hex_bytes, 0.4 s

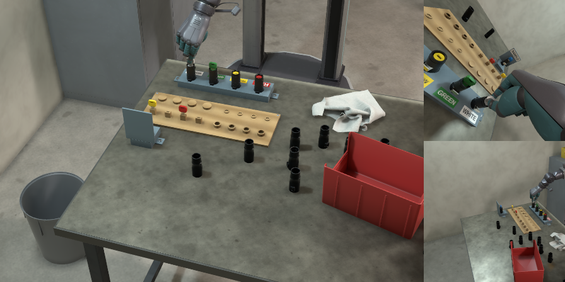R -90 1107 1640, -25 96 9, -35 -1 -94, 0, tips 16 45 122, 16 60 122, 6 34 72, -8 28 64, -17 31 56. Base. Camera 1192, -2 66 75, 100 3 0

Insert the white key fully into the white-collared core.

810803835800800800FFF800800800800800800800800800800800800800800800800800800
